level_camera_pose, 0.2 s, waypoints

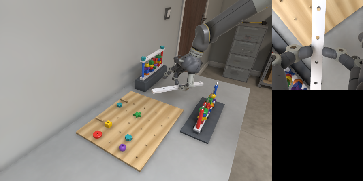R 220 449 783, -31 95 0, -30 -10 95, 18, tips 0 -22 158, 30 94 177, 0 19 160, -30 95 176. Base. Camera 595, 0 52 85, 100 -1 0
R555612446469595500470490595018t500500500i500500500m500500500r500500500 B500500500

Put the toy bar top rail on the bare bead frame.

R559611444469595496459490591003t500506497m500490495r500501500
